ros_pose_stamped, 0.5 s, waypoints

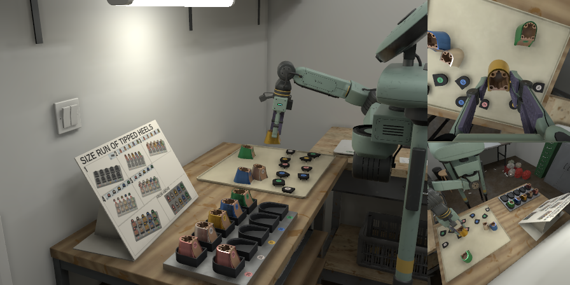R 630 -251 996, 14 3 -99, 27 -96 1, 42. Base. Camera 82 1337 1451, 44 -85 -29, -89 -46 -2
pose: {position: {x: 0.6299, y: -0.2505, z: 0.9959}, orientation: {x: -0.988, y: -0.135, z: -0.074, w: 0.005}}
gripper: {position: 0.0424}
base: {forward: 0.0000, left: 0.0000, turn_left: 0.000}

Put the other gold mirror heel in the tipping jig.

pose: {position: {x: 0.5838, y: -0.0714, z: 0.9952}, orientation: {x: -0.994, y: -0.096, z: -0.050, w: 0.005}}
gripper: {position: 0.0313}
